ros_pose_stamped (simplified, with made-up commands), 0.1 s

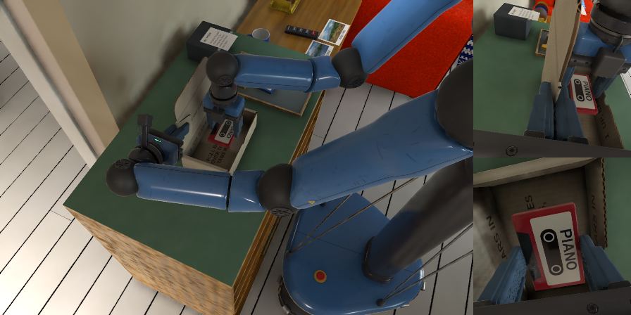R 506 43 76, 0 0 -100, -100 3 0, 63. L 582 136 156, -9 -92 -37, -100 9 3, 7. Base. Camera 261 594 903, 19 -49 -85, -93 -36 0
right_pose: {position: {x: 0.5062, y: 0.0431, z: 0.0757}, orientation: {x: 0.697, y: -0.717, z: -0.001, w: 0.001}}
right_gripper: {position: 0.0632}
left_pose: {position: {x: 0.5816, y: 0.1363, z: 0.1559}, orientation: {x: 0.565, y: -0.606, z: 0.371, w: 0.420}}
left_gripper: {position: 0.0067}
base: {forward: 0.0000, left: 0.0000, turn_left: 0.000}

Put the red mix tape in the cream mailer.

right_pose: {position: {x: 0.5077, y: 0.0423, z: 0.0438}, orientation: {x: 0.697, y: -0.717, z: -0.001, w: 0.000}}
right_gripper: {position: 0.0606}
left_pose: {position: {x: 0.5817, y: 0.1361, z: 0.1558}, orientation: {x: 0.566, y: -0.606, z: 0.369, w: 0.419}}
left_gripper: {position: 0.0000}
base: {forward: 0.0000, left: -0.0001, turn_left: 0.000}
